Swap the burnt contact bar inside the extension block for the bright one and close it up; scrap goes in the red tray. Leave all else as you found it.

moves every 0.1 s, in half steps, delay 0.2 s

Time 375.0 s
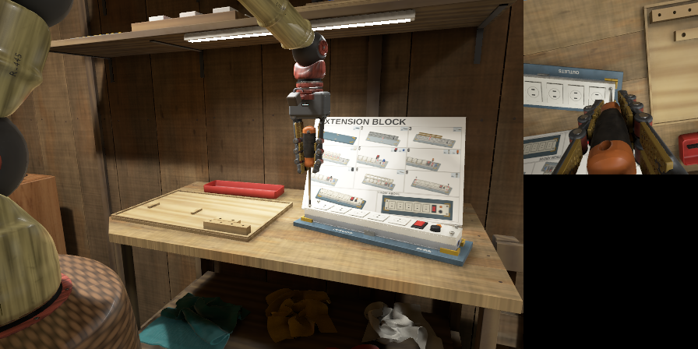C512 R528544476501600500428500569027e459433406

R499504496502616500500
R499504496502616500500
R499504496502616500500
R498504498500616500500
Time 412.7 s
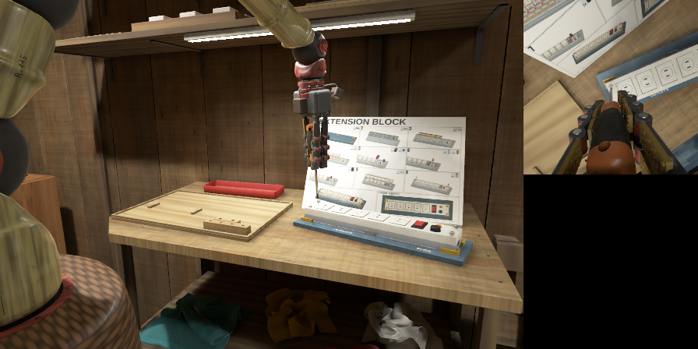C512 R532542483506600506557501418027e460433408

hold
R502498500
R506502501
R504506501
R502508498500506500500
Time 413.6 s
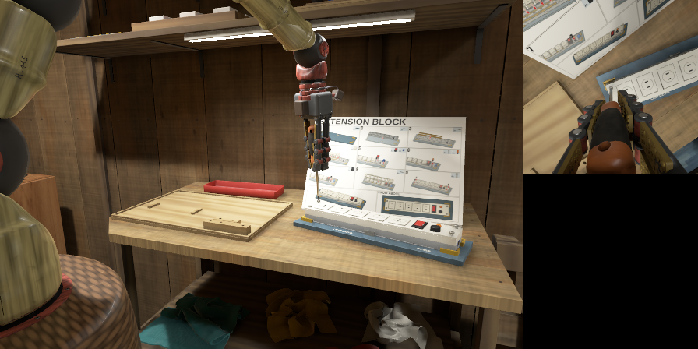C512 R533544483506600506537503407027e461434409

R500502498508616508500
R500502498508616508500
R502504498508616508500
R502504498508616508500
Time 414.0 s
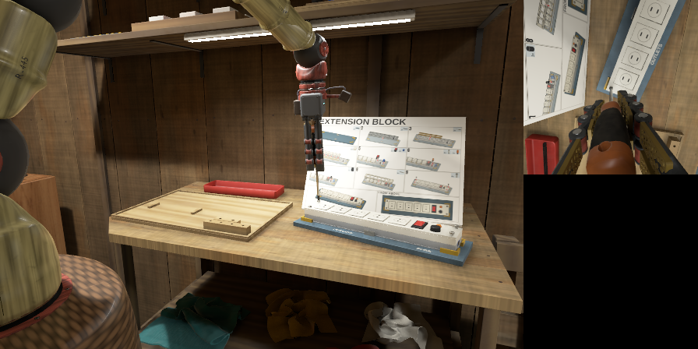C512 R533544484506600506464508407027e461435409

R500502498508616508500
R500504498508614508500
R500504498508614508500
R500504498508616508500
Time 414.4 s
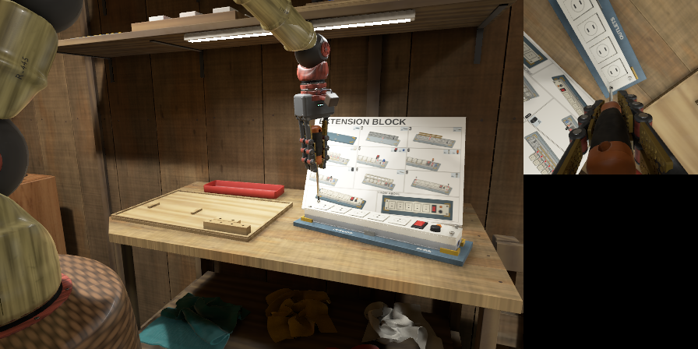C512 R534544484506600506403507478027e461435409

R501504496508616508500
R501504496508616508500
R501504496508616508500
R499504496508616508500
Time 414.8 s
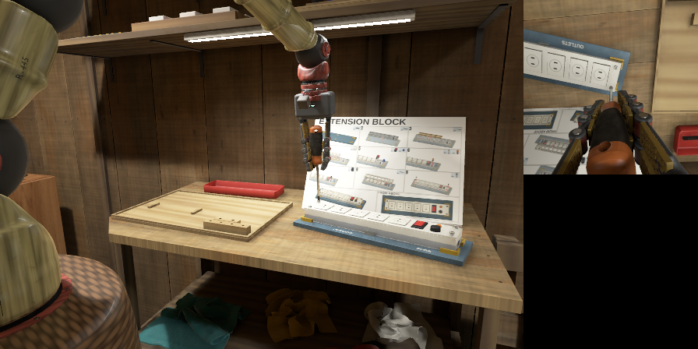C512 R534544484506600506420501559027e462435409

R499504496509616506500
R497504495509616506500
R497504495509614506500
R498504498509614506500
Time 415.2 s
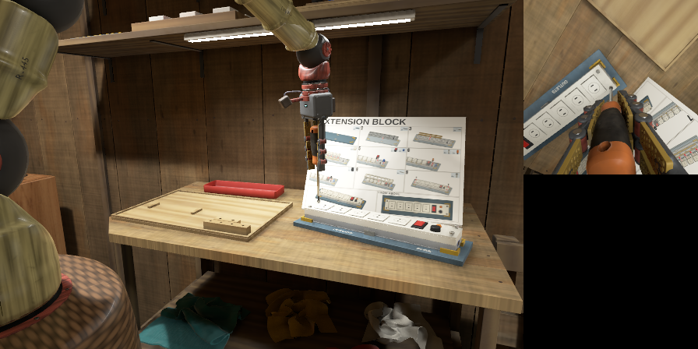C512 R534544483506600506482495598027e462435409

R498504498508616508500
R498504498509616506500
R497504497509616506500
R497504497509616506500
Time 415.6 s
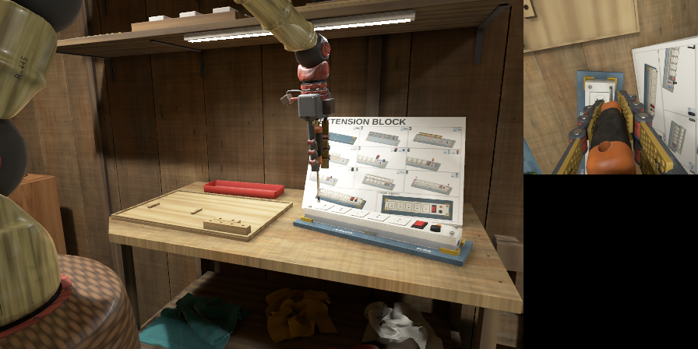C512 R534544483506600506571492570027e462435409

R497504497509616506500
R498504500507608506500
R498504500505568503500
hold
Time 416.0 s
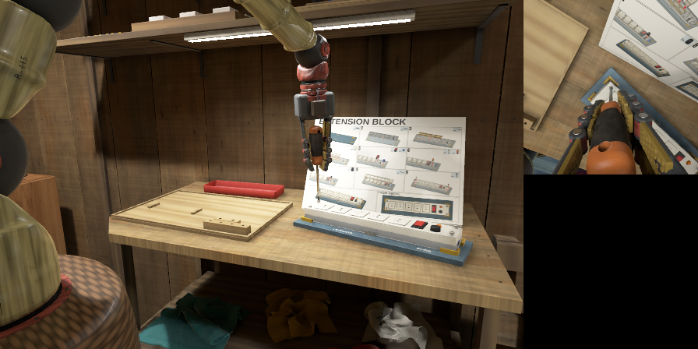C512 R533544483506600506600494492027e461435409

hold
hold
R499494496500496498500
R499486496500486498500
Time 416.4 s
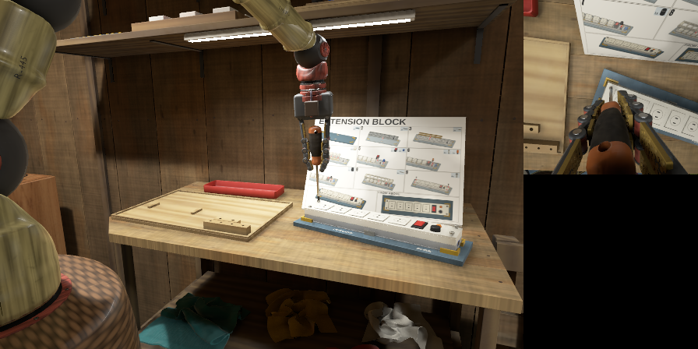C512 R533544483506600506596496473027e461435409

R501484496497446495500
R501486496493408492500
R501494496493390494500
R500496498493386494500
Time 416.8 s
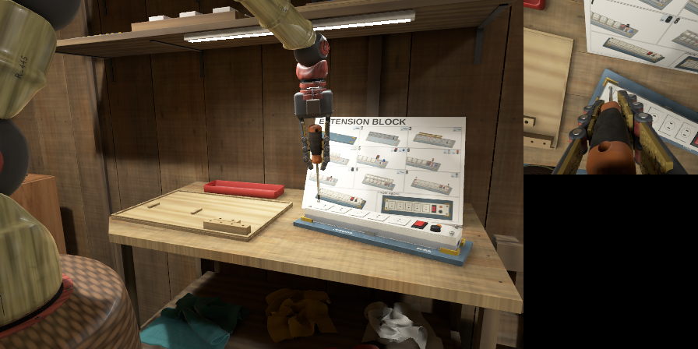C512 R533542483507600506600493501027e460433408

R502498498493386492500
R502496498493386492500
R500496498492386492500
R500496500492386492500
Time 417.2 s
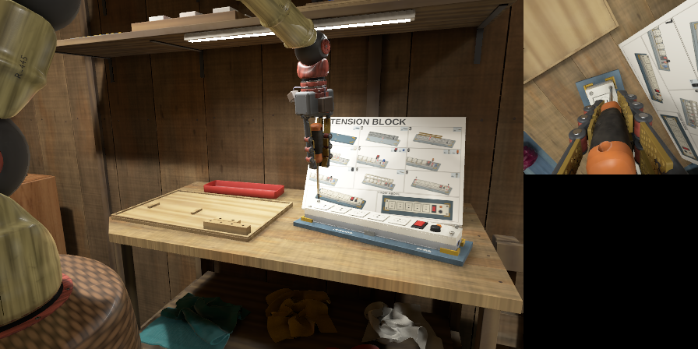C512 R534542483507600507565491576027e461434408

R500496502493386492500
R500496500493386492500
R500496500493386492500
R498496500492386492500
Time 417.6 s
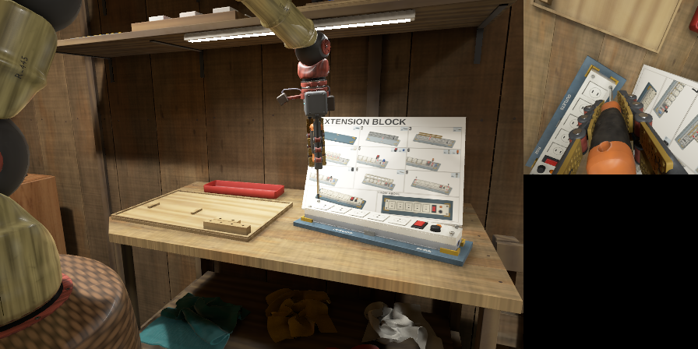C512 R534542483506600507485494599027e461434408

R498496500492386492500
R498496500492384492500
R498496500493384492500
R496496499493386492500
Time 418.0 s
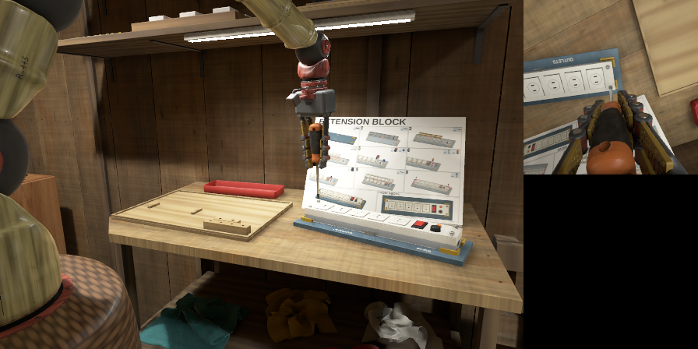C512 R534542484506600506415502553027e461434409

R497496497493386492500
R497496497492386492500
R497496497492386492500
R497496497493386492500
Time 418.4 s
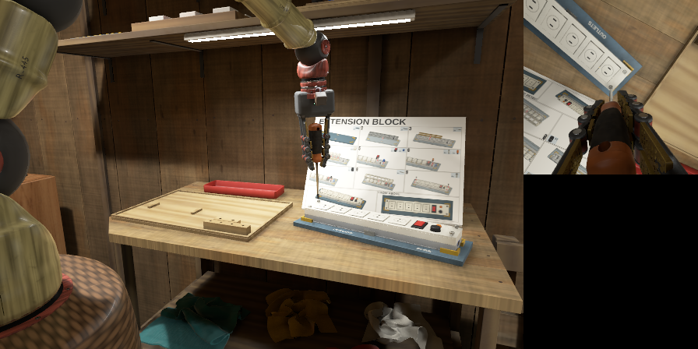C512 R533542484506600506405507470027e461434409

R497496495493386494500
R499496496493394494500
R498496498495432495500
R498498498
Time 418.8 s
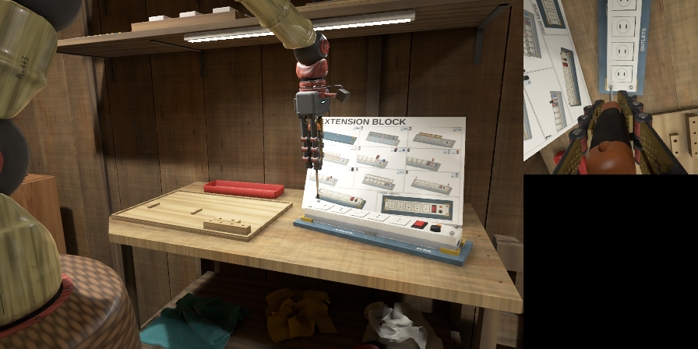C512 R533542484505600506452508413027e461434409

hold
hold
hold
R500496498500498500500
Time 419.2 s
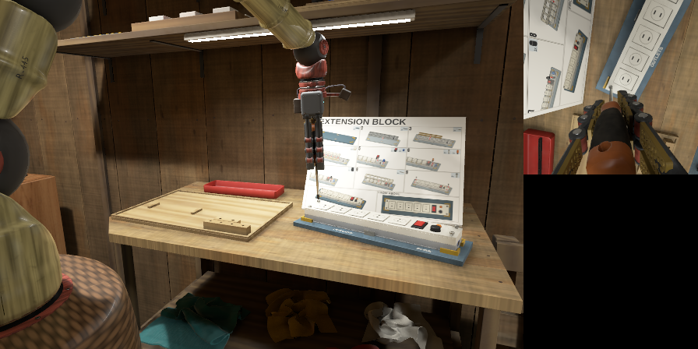C512 R533543484506600505480506402027e461434409

R500500498
R500508498
R502510500503526503500
R502504500505572505500
R502502498507604506500
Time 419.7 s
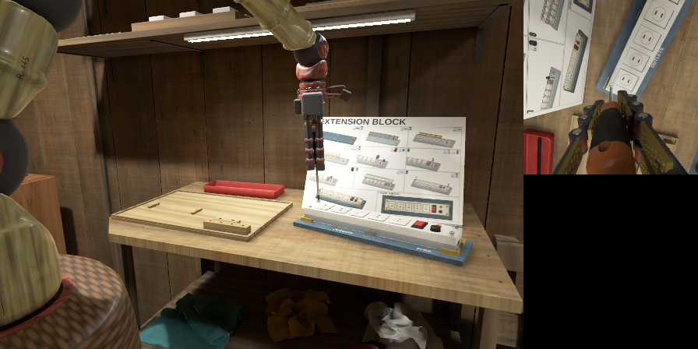C512 R533544484506600506479507403027e461435409

R500502498507616506500
R502502498509618506500
R502502498508616508500
R502502498508616508500
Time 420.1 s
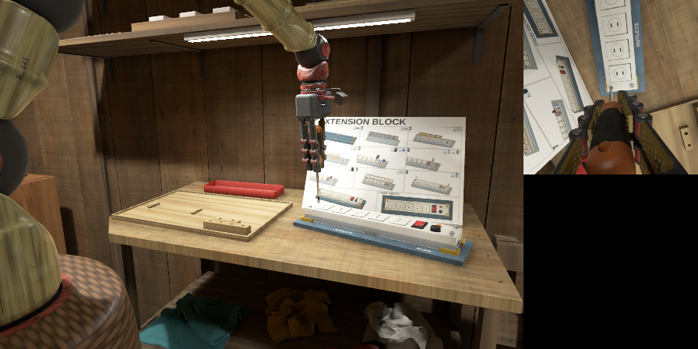C512 R533544484506600506417508445027e462435409

R503502497508616508500
R501502496509616506500
R501502496509618506500
R499502496509618506500
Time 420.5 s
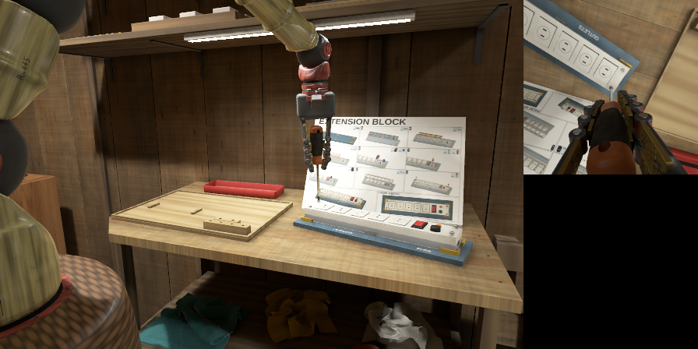C512 R534544484505600506404503528027e462435409

R499502496508616508500
R499502496508616508500
R499502496508616508500
R497502495509616506500
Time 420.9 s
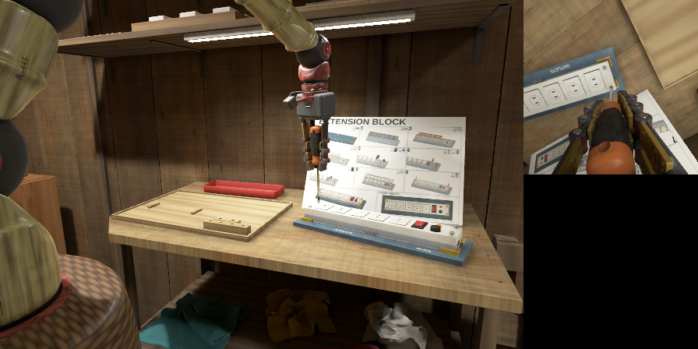C512 R534544483506600506459497591027e462435409

R497502495509618506500
R497502497509618506500
R497502497508616508500
R497502497509616506500
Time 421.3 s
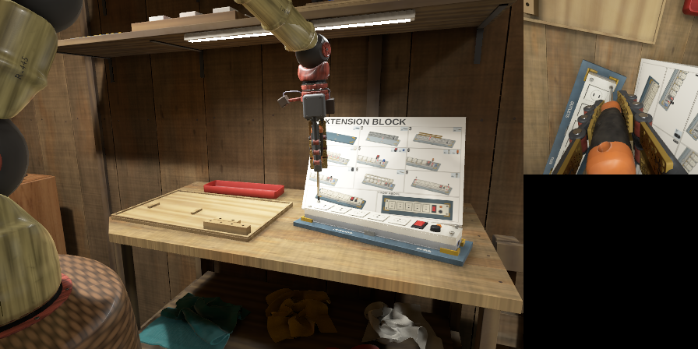C512 R534544483507600506544492590027e462435409

R497502497509616506500
R496502499509616506500
R498502500509618506500
R498498500507590504500
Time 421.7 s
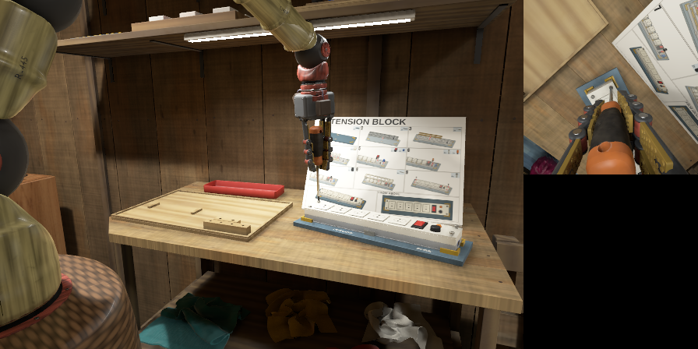C512 R533544483506600505597493524027e461435409

R498488498504538501500
R498484498501478496500
R501484496497426493500
R499492496493396492500
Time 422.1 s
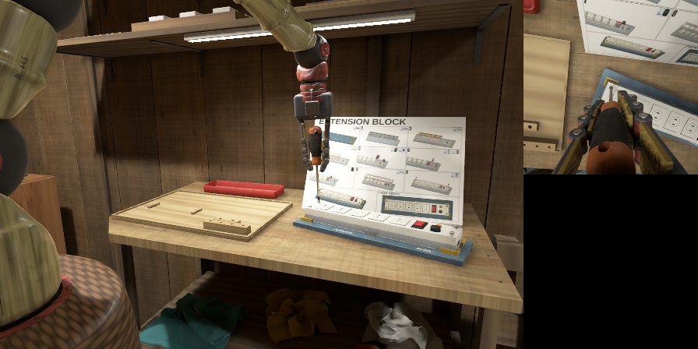C512 R533544483506600506597495478027e460434408

R501498496491388494500
R502498498491386494500
R502496498493386494500
R502494498493386492500
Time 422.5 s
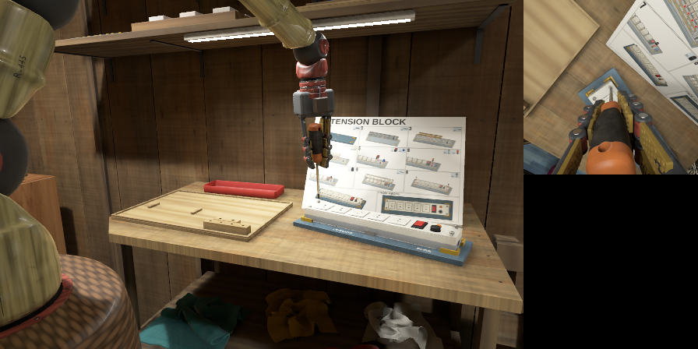C512 R533543483507600506585491551027e461434408

R502496498493386492500
R500496500493386492500
R500496500493386492500
R500496500492386492500
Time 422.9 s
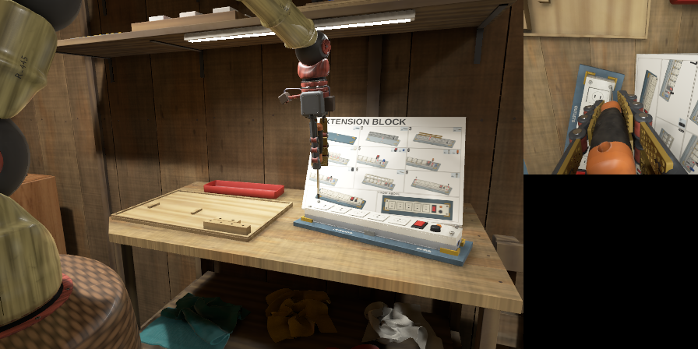C512 R534543483506600507517492598027e461434408

R500496500492386492500
R498496502493386492500
R498496500493386492500
R498496500493386492500
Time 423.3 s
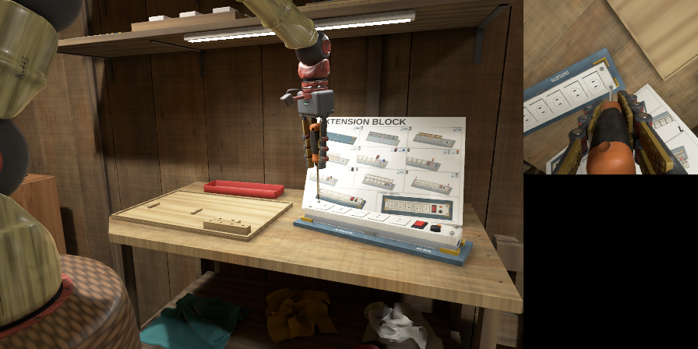C512 R534543483506600506445498583027e461434408

R498496500492386492500
R496496499492386492500
R496498499493384492500
R497498497493384492500
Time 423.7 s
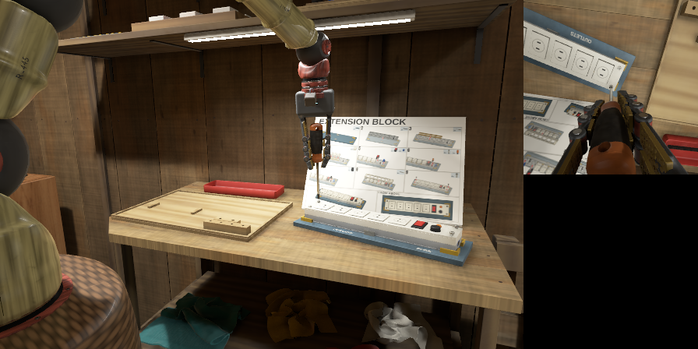C512 R534542484506600506401505513027e461434409

R497496495493386492500
R497496497492386492500
R497496497492386492500
R497496497495412495500
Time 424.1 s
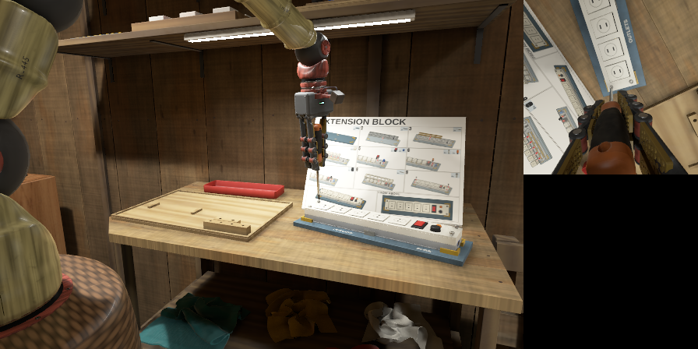C512 R533543484506600506434508425027e461434409

R499496496498456498500
hold
hold
hold
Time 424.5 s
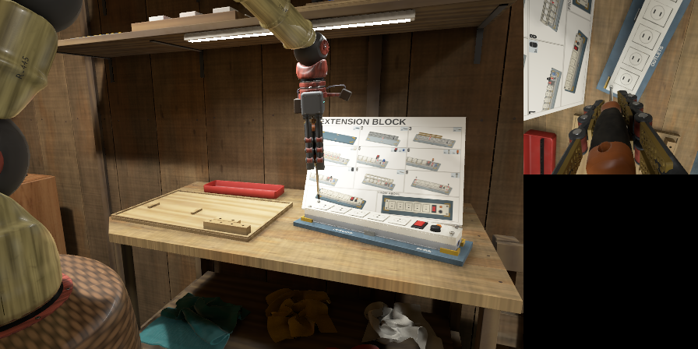C512 R533543484506600506480507402027e461434409

R498504500
R498512500500508500500
R500510500503548503500
R502502500507592506500
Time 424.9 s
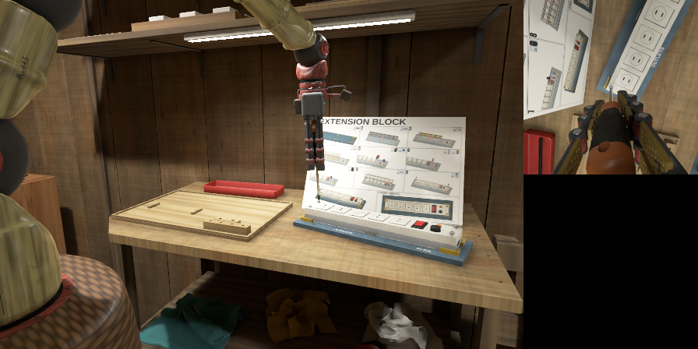C512 R533544484506600506479507402027e461434409

R504502501508612508500
R504502501508616508500
R502502498508616508500
R502502498509616506500
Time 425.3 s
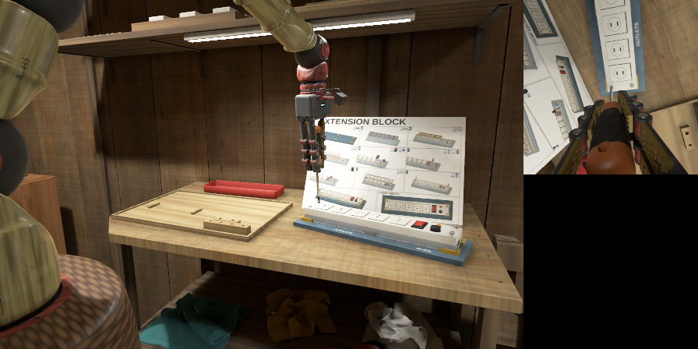C512 R533544484505600506417508445027e462436410

R503502497509616506500
R503502497508616508500
R503502495508618508500
R501502494508618508500
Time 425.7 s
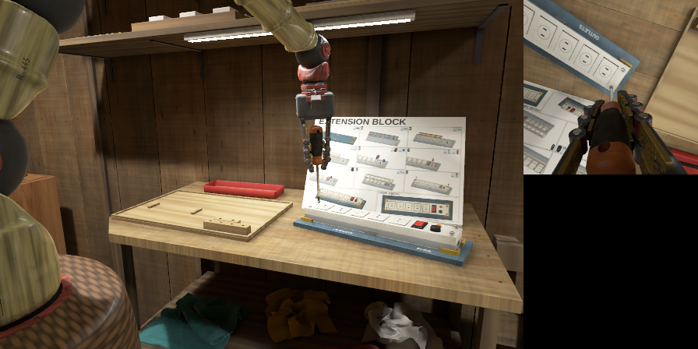C512 R534544484506600506404504528027e462436410

R501502494509616506500
R499502494509616506500
R499502496509618506500
R499502496509618506500
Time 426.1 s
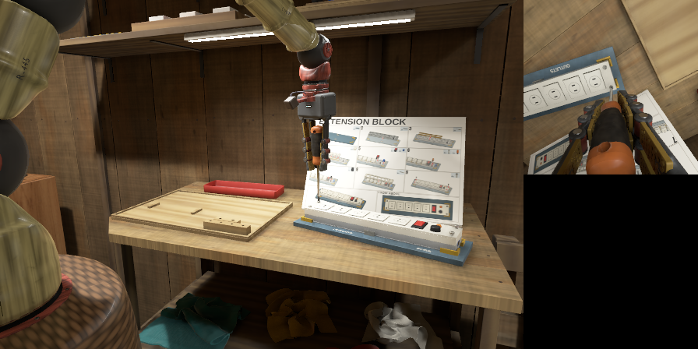C512 R535544484506600506449498586027e462435409

R497502495509616506500
R497502495511616506500
R497502495511616506500
R497502497509618506500
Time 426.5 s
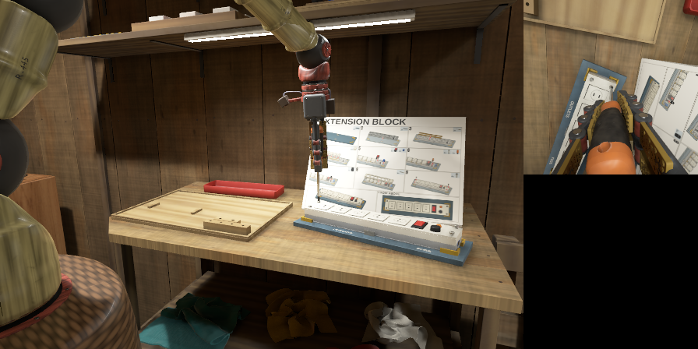C512 R534544483506600506543492590027e462435409

R496502499509618506500
R496502499509616506500
R496502499509616506500
R498500500509608506500
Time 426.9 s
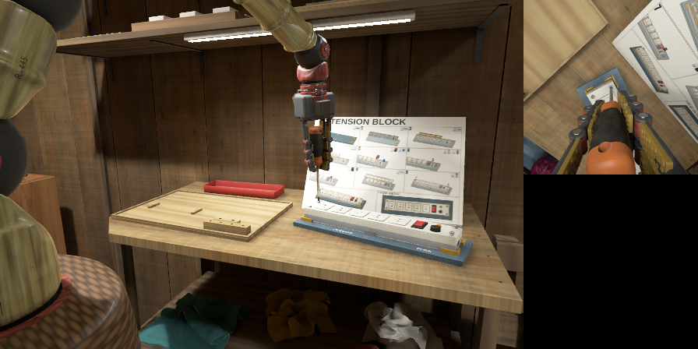C512 R533544483506600505597493524027e461435409

R498492498505564503500
R498486498502510498500
R501484496499452496500
R501486494495408493500
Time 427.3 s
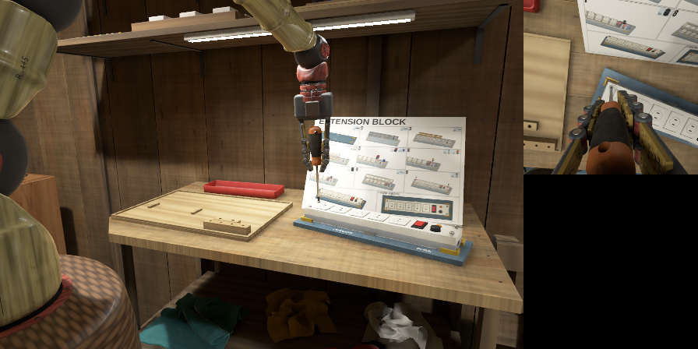C512 R533544483506600505597495478027e461434408

R501494494493390492500
R502498498493386492500
R504498499491386494500
R504498499491386494500
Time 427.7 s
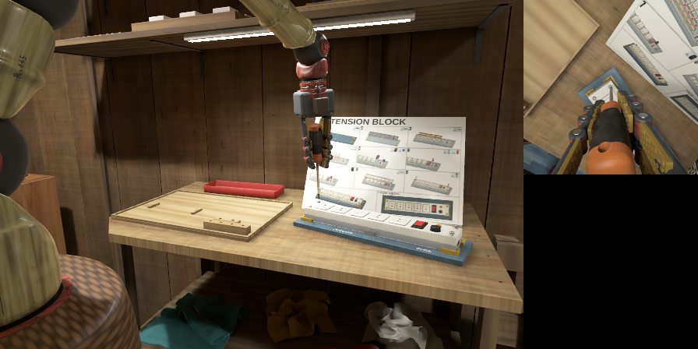C512 R534543482507600507585491551027e460434408

R502496500493386492500
R500494500493386492500
R500494500493386492500
R500496502493386492500
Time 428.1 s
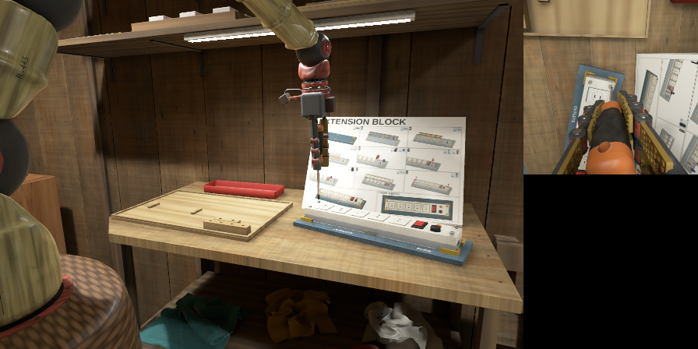C512 R534543483506600507527492596027e461434408

R500496502493386492500
R500496502492386492500
R498496500492386492500
R498496500492386492500
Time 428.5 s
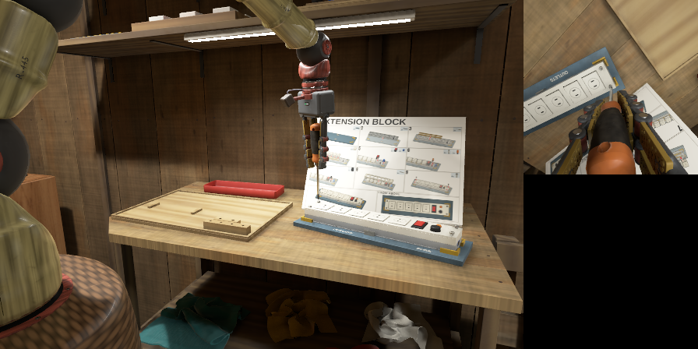C512 R534543484506600507445497583027e461434408

R496496499493386492500
R496498501493384492500
R496498499493384492500
R496496499492386492500
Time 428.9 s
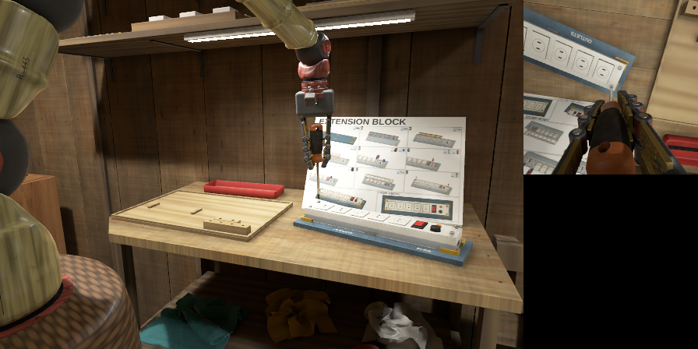C512 R534543484506600507400506501027e461435409

R495496497492386492500
R495496497493386492500
R497496495493386494500
R497496495493394494500
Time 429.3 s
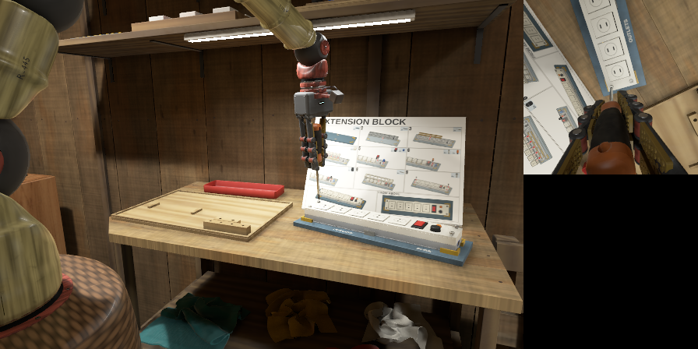C512 R533543484506600506434508425027e461434409

R499496496495434495500
R499496496498476498500
R498496498
hold
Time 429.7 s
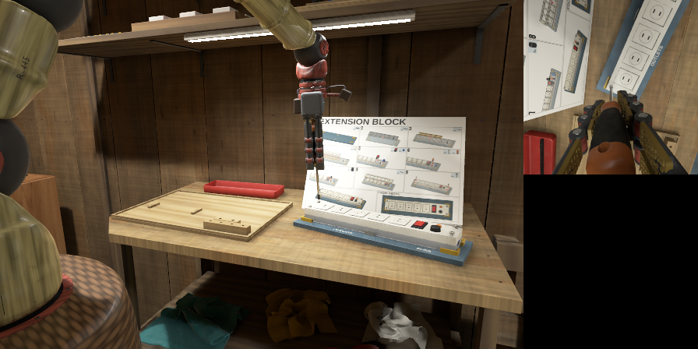C512 R533543484506600505480506402027e461434409

R500498498
R500504498
R500510500502506500500
R500508500503546503500
R502502500505592505500
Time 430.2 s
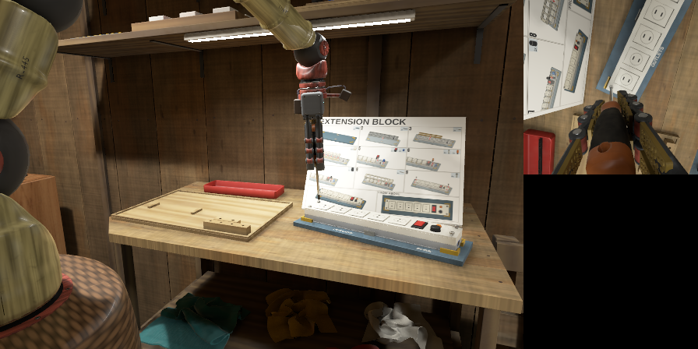C512 R533544484506600506479507402027e461435409

R502502500507612506500
R502502498508616508500
R504502499508616508500
R504502499508616508500
